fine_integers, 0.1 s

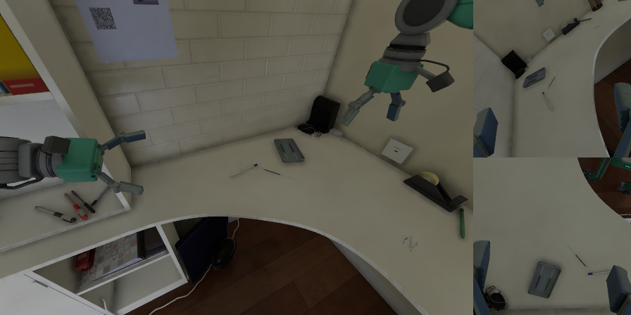R 453 -407 297, 0 -1 -100, 0 100 -1, 116. L 458 133 250, 13 -96 -26, -92 -2 -39, 116. Base. Camera 126 -4 499, 76 -16 -62, -20 -98 1
45259,-40719,29682,14,-31409,136,11600,45752,13269,24997,12729,-16826,14140,11598,0,0,0

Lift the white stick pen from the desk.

45293,-41512,29314,3,-31396,-15,11600,45755,12496,25087,12762,-16904,14072,11600,1439,-4938,577
